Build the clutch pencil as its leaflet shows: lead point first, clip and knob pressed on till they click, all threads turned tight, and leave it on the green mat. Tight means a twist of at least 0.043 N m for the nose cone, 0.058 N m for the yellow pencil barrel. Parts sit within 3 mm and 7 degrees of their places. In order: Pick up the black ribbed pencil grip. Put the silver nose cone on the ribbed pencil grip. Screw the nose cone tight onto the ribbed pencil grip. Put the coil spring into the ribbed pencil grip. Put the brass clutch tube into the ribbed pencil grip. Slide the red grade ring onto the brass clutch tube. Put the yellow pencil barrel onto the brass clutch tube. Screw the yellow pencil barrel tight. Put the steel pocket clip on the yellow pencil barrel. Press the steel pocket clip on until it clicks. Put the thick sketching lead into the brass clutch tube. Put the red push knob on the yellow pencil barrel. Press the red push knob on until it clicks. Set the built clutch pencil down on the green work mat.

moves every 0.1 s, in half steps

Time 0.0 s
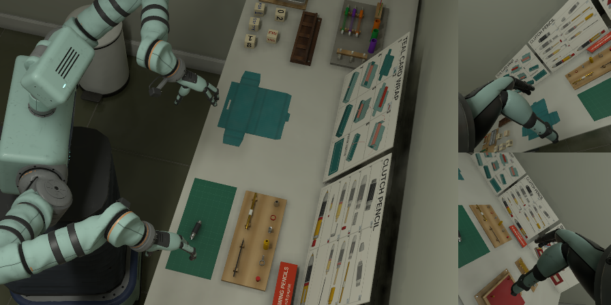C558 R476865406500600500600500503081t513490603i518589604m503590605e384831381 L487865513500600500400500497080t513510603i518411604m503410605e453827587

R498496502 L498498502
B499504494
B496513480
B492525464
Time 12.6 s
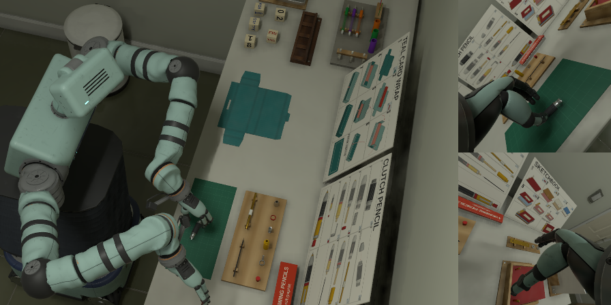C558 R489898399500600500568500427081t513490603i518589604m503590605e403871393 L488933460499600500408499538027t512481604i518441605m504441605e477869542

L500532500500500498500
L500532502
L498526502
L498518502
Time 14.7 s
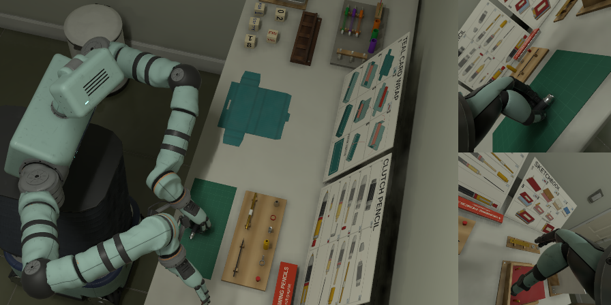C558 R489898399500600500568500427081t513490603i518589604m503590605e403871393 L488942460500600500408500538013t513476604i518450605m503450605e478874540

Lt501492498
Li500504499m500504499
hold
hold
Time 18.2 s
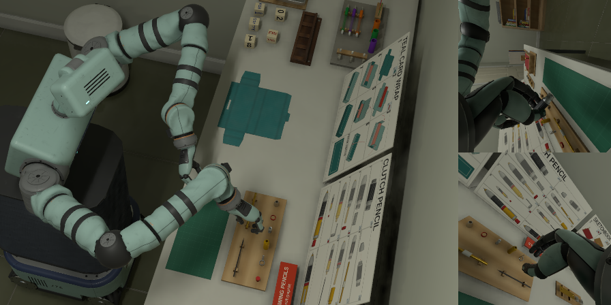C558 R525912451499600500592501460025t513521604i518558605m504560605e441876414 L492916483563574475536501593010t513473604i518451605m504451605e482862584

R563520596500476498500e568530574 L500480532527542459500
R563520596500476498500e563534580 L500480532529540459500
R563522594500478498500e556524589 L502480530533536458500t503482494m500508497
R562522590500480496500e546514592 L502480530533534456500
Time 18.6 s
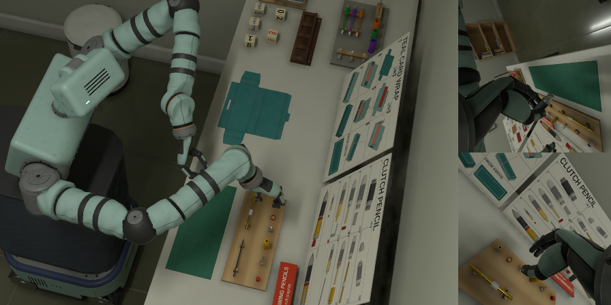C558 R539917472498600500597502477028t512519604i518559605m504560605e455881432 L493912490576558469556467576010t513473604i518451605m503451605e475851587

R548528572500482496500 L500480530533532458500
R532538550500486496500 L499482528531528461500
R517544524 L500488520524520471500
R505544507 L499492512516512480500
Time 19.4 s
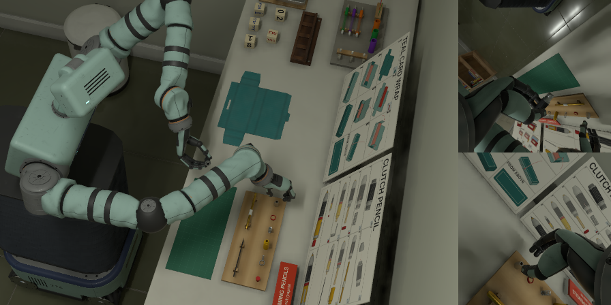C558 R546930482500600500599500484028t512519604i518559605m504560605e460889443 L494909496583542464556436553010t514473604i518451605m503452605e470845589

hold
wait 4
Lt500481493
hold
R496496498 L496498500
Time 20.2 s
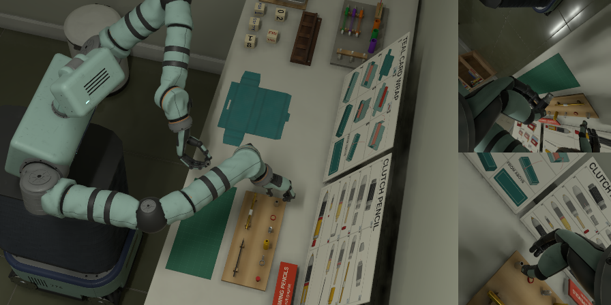C558 R546930482500600500599500484028t512519604i518559605m504560605e460889443 L494909496583542464556436553010t513473604i518451605m503451605e470845589

L496498498
R496498498
hold
hold
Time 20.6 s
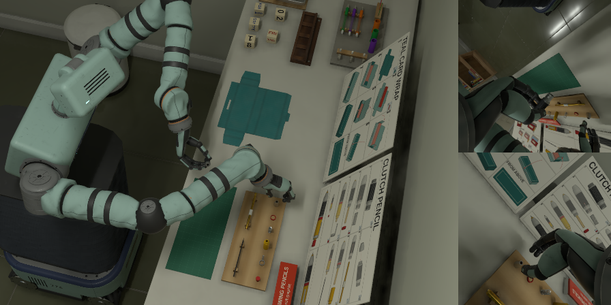C558 R546931481500600500599500484028t512519604i518559605m504560605e460889443 L494909495583542464556436553010t513473604i518451605m503451605e470845588

L498498500495494507500
L498502498488488515500
L496508496479480526500
L499510494469474537500
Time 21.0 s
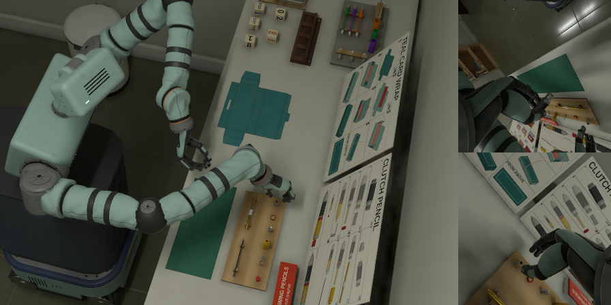C558 R546931481500600500599500484028t512519604i518559605m504560605e460889443 L494910495581549467557448563010t513473604i518451605m503451605e471847589

L499512494465468542500
L499514494465466544500
L499514492467464542500
L499514492469460541500
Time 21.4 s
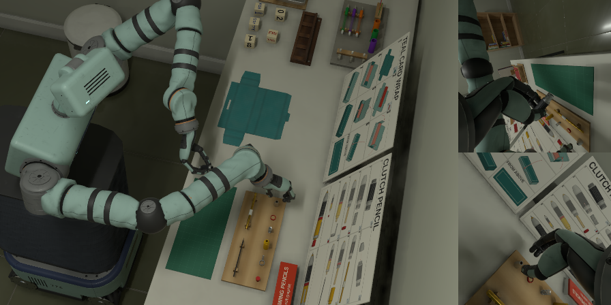C558 R546931481500600500599500484028t512519604i518559605m504560605e460889443 L494914494572564471551481584010t513473604i518451605m503451605e477856594

L499514492469456541500
L499514492471454541500
L499514492473454539500
L499516492475452537500
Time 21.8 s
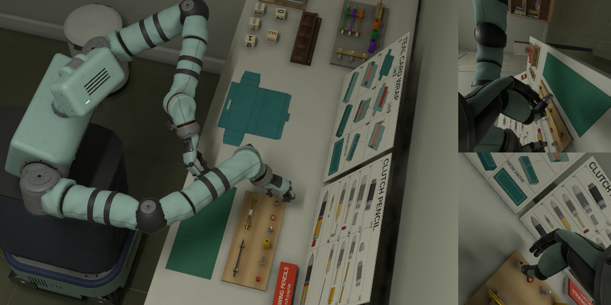C558 R546931481500600500599500484028t512519604i518559605m504560605e460889443 L494918492558579478520513597010t513473604i518451605m503451605e482867594

L499516492479450538500
L501514490482448536500e513520471
L499514490484446534500
L499514492488444535500
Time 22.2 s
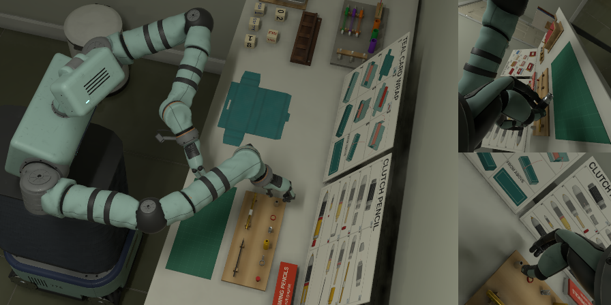C558 R546931481500600500599500484028t512519604i518559605m504560605e460888443 L494922490541590484476528593010t513473604i518451605m503451605e485872589

L499516492490442533500
L499514492492442531500
L499514492497440528500e499482443
L499514490501440526500
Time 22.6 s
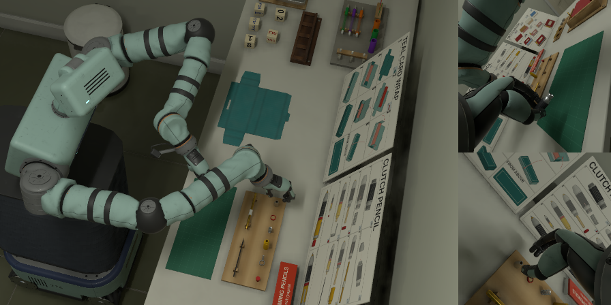C558 R546931481500600500599500484028t512519604i518559605m504560605e460889443 L494927489521598493428520566010t513473604i518451605m503451605e486870578

L499516490501440526500
L501518492503440527500
L501530494504452521500
L498542496502468514500
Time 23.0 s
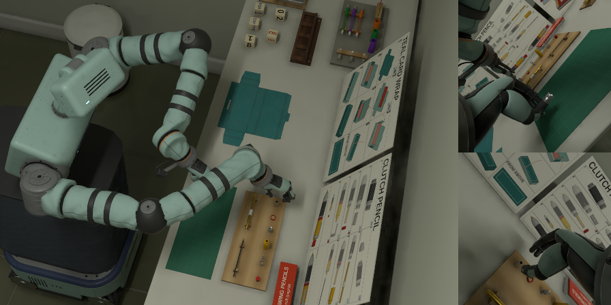C558 R546930481500600500599500484028t512519604i518559605m504560605e460889443 L494933487503600500405503530010t513473604i518451605m503451605e484867565

L498544500499484508500
L498536502
L498526502
L498516502
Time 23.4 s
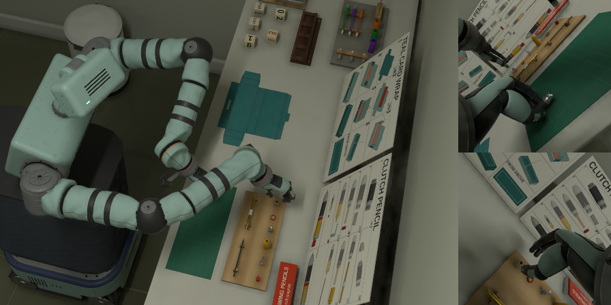C558 R546931481500600500599500484028t512519604i518559605m504560605e460889443 L494942487499600499403500523010t513473604i518451605m503451605e485871562

L498504500t500482493i499511496m501508496
hold
hold
L498500502t500486495i499508497m500506497
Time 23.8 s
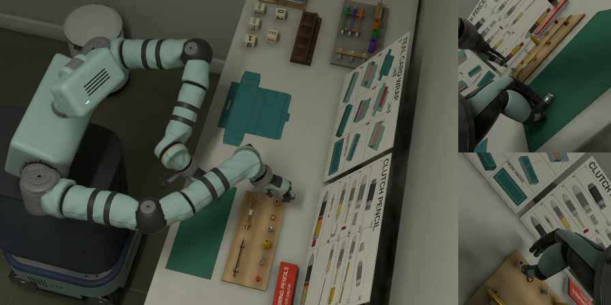C558 R546931481500600500599500484028t512519604i518559605m504560605e460889443 L494942487500600499403500524010t513473604i518451605m504451605e485872561

Lt500495499i500503499m500502499
Lt500501500i500499500m500499500
Lt500501500i500499500m500499500
Lt500501500i500498500m500498500
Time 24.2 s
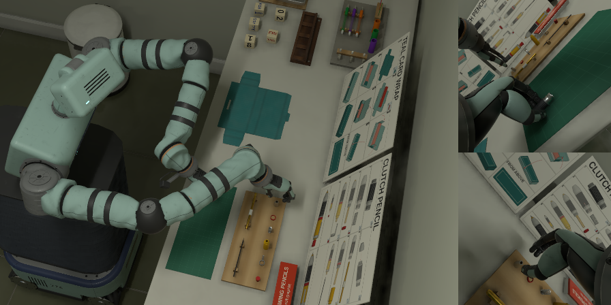C558 R546931481500600500599500484028t512519604i518559605m504560605e460889443 L493943487500600499403500524013t513476604i518449605m504450605e485872561

Lt500502500i500497500m500497500
Lt500503500i500496500m500496500
Lt500504500
Lt500502500
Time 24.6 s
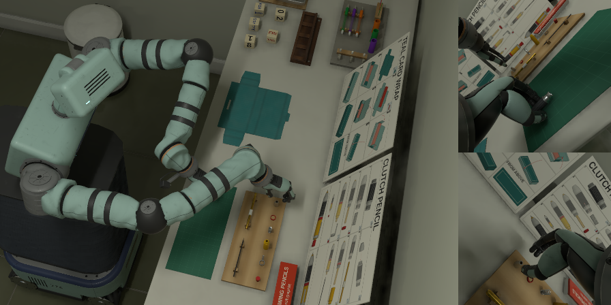C558 R546931481500600500599500484028t512519604i518559605m504560605e460889443 L493943487500600499403500524019t513478604i518446605m504446605e485872562

Lm500498500
Lt500499500i500499500m500498500
L498498500m500498500
Li500499500
L498500502
hold
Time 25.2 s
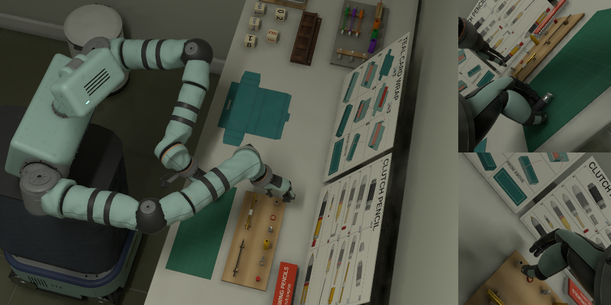C558 R546930481500600500599500484028t512519604i518559605m504560605e460889443 L493943487500600499403500524022t513478604i518444605m504444605e485872561

hold
Lt500496500i500504500m500504500
hold
Lt500495500m500505500
Lt500495500i500504500m500505500
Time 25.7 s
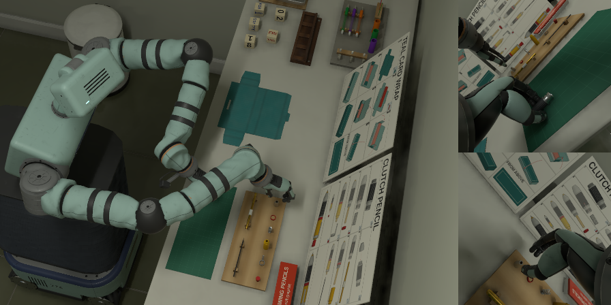C558 R546931481500600500599500484028t512519604i518559605m504560605e460889443 L493943487500600499403500524017t513477605i518447605m504447605e485872562

Lt500495500i500504500m500505500
Lt500494500i500504500m500505500
Lt500493499i500505500m500505500
L500502500t500495499i500501500m500500499
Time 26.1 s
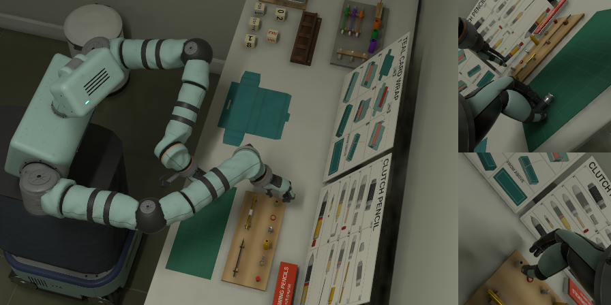C558 R546931481500600500599500484028t512519604i518559605m504560605e460889443 L493942487499600499403500524013t513477605i518450605m504451606e485872562

Lt500491498i500503499m500501499
Lt501488497i500504498
Lm500502499
Lt501487497i500504499m500504499
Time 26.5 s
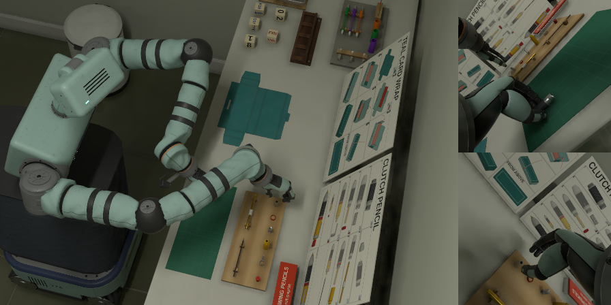C558 R546930481500600500599500484028t512519604i518559605m504560605e460889443 L493943487499600499403499524012t512476605i518452605m504451605e485872562

hold
hold
L502498500t502482494i499508497m500505498
L502492500t503476491i499512495m500507497
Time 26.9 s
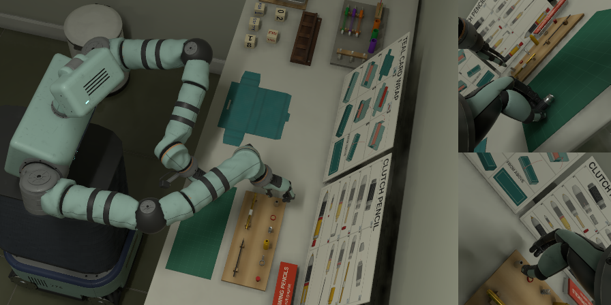C558 R546931481500600500599500484028t512519604i518559605m504560605e460889443 L493943487499600499403499524011t513475605i518451605m503452606e485872562

L500480502
L496468502i499513494m501508496
L496462500
L496464502
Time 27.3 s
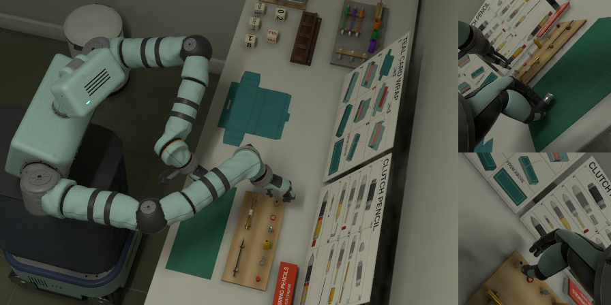C558 R546930481500600500599500484028t512519604i518559605m504560605e460889442 L494938487500600499403500524010t513474605i518451605m503452606e484869563

L498472502
L500480500
L500488500
hold
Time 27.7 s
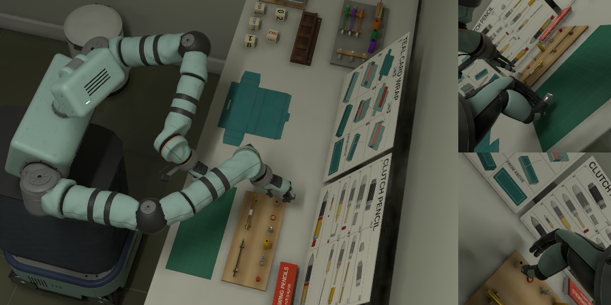C558 R546931481500600500599500484028t512519604i518559605m504560605e460889443 L494933487500600499403500524010t513474605i518451605m504452606e483867563

hold
hold
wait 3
L498494502500508496500
L496490504501518492500
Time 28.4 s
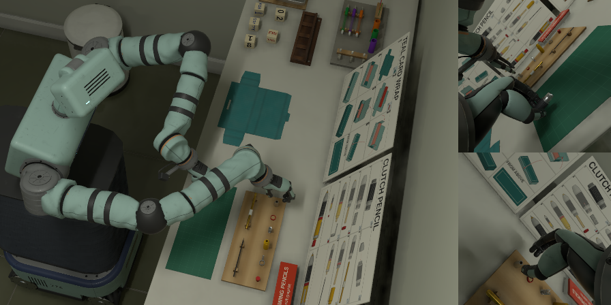C558 R546931481500600500599500484028t512519604i518559605m504560605e460889443 L494933487502600500404502528010t513474605i518451605m504452606e484867564

L495486505498532486500t501479492
L495482507496544479500
L495480509497552475500
L497480510499556474500
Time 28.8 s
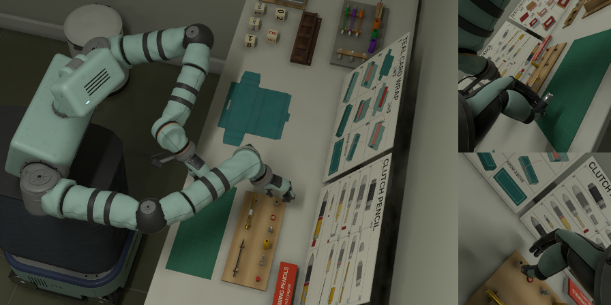C558 R546931481500600500599500484028t512519604i518559605m504560605e460889443 L493929488517598495421517559010t513474605i518451605m504452606e485869573

L497480508501556474500
L495480507503556472500e504518555
L495480507506554470500e498506548
L495480509508552469500
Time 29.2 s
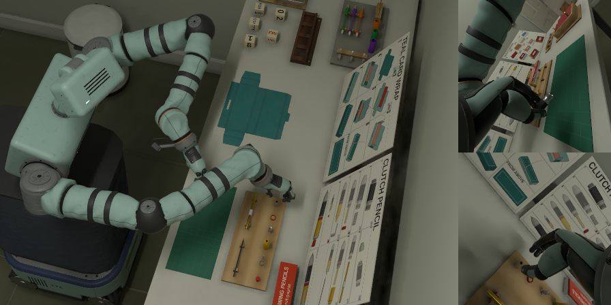C558 R546931481500600500599500484028t512519604i518559605m504560605e460889443 L493925490535593487457528586010t513474605i518451605m504452606e486872584

L495480507512552469500
L497478508514552469500
L497480508514552467500
L495480507516550466500
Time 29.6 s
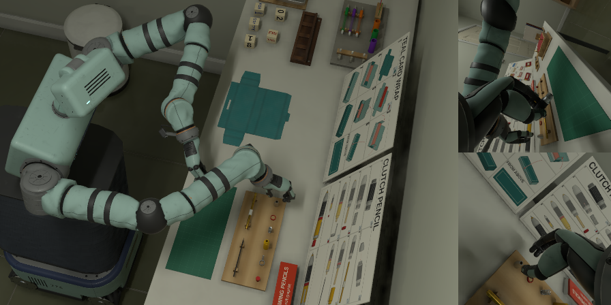C558 R546931481500600500599500484028t512519604i518559605m504560605e460889442 L494921491551584480501523597010t513474605i518451605m504452606e484871593

L495480507520546464500
L497480508524544465500
L497480508527544463500e478450499
L495480507527542463500e475446493
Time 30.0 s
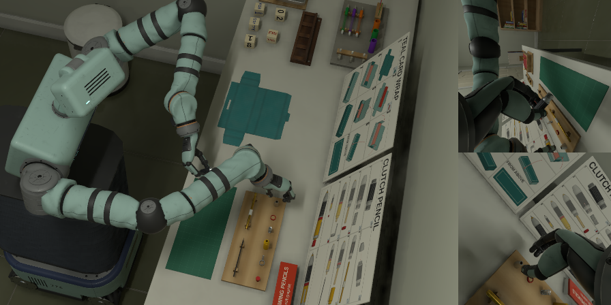C558 R546930481500600500599500484028t512519604i518559605m504560605e460889443 L494916493565572474537500593010t513474605i518451605m504452606e480862595

L495480507527540461500t501479492m500509495e473446487
L495480505529538459500e474450481
L495480505533534460500
L497482508535532460500
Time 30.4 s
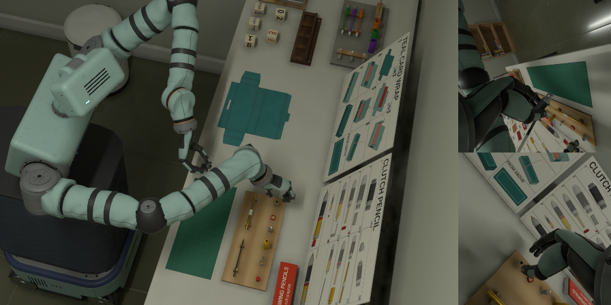C558 R546931481500600500599500484028t512519604i518559605m504560605e460889443 L494912494576557469556465575010t513474605i517451605m503452605e473850592

L497480508533530460500
L495482505531528461500
L495486505523520473500
L498492504514512484500
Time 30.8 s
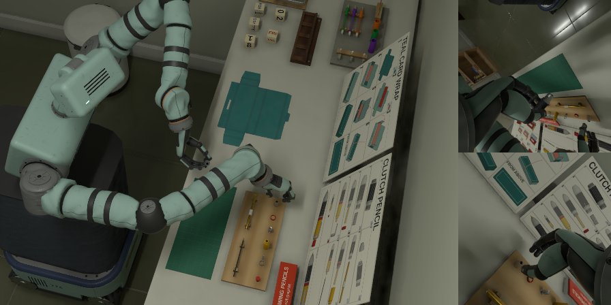C558 R546931481500600500599500484028t512519604i518559605m504560605e460889443 L494909495583544464556439555010t513474605i517451605m503452605e469844588

L498496502507506491500
hold
L498496500
hold
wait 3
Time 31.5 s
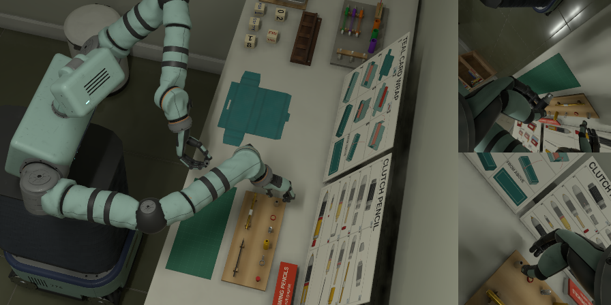C558 R546931481500600500599500484028t512519604i518559605m504560605e460889443 L494909495583542464556436553010t513474605i517451605m503452605e468843588

R498502500
R498510500
R498522502 Lt500478492
R498530502
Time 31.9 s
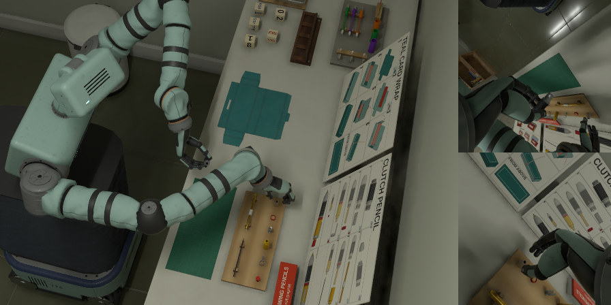C558 R546935481500600500599500484028t512519604i518559605m504560605e460890443 L494909495583542464556436553010t513474605i517451605m503452605e468843588

R496530500
R496526500
R498518500
R498512500498500500500
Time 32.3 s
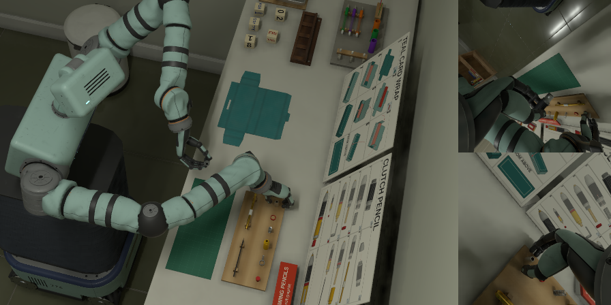C558 R546940481500600500599500484028t512519604i518559605m504560605e460894443 L494909495583542464556436553010t512474605i517451605m503452605e468843588

R496506500
hold
hold
Rt500502500i500498500m500497500
Rt500505500i500496500m500495500
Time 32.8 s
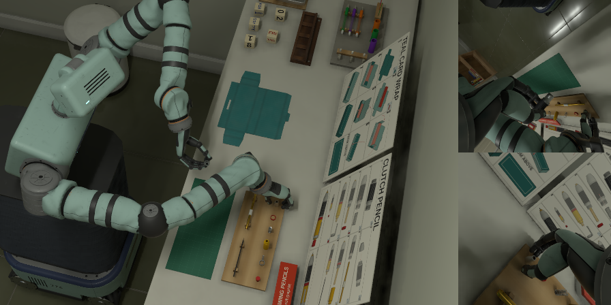C558 R546941481500600499599500484027t512520604i518559605m504560605e460894443 L494909495583542464556436553010t512474605i517451605m503452605e468843588

hold
Ri500496500m500495500
Rt500503500i500496500m500495500
Rt500503500i500496500m500495500
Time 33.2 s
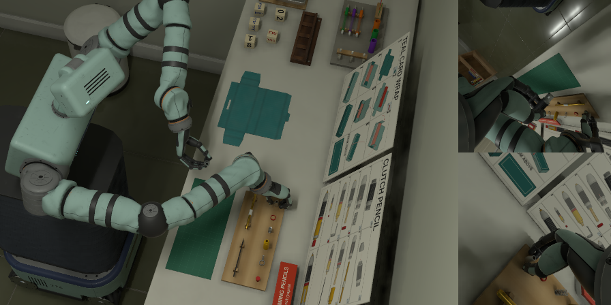C558 R546941481500600499599500484016t513524604i518554605m504552605e460894443 L494909495583542464556436553010t512474605i517451605m503452605e468843588

Rt500503500i500496500m500495500
Rt500504500i500496500m500495500
Rt500504500i500496500m500495500
Rt500499500i500495500m500497500
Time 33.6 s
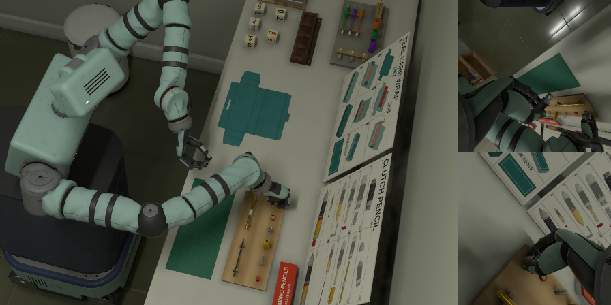C558 R546941481500600499599500484011t513526605i518550606m503548606e460894443 L494909495583542464556436553010t512474605i517451605m503452605e468843588

Rt500503499i500499499m500499499
Rt501506498i500497498m500499498
Rt501507498i500498499m500499499
Rt501507498i500497499m500498499
hold
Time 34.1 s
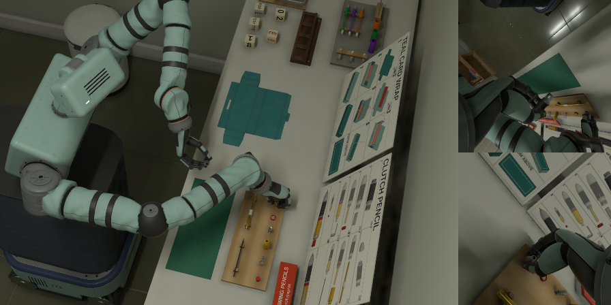C558 R546941481500600499599500484010t513527604i518550605m503548605e460894443 L494909495583542464556436553010t512474605i517451605m503452605e468843588

Rt500505499m500497499
hold
R498494502t500504499
R498490502
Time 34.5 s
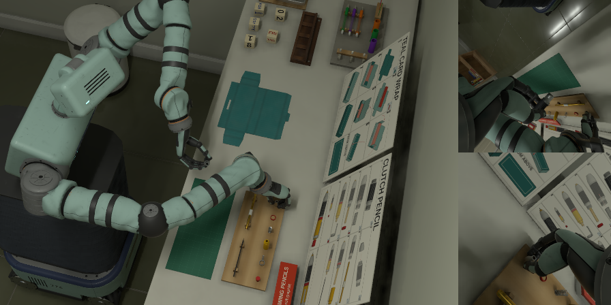C558 R546941481500600499599500484009t513527604i518550605m503548605e460894443 L494909495583542464556436553010t512474605i517451605m503452605e468843588

R496484500m500498499
R496472500i499498500m500499500
R494462499502500500500
R484448498508498501500
